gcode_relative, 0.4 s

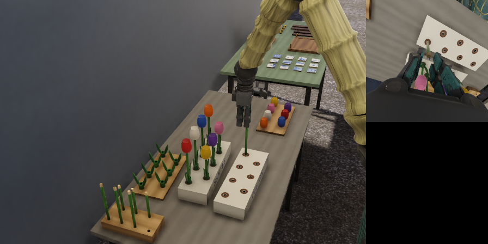R 380 -705 233, 0 0 -100, 31 95 0, 25. Base. Camera 619 574 1043, 1 -85 -53, -100 3 -5

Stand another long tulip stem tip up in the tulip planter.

G91 G1 X32.9 Y25.4 Z52.0
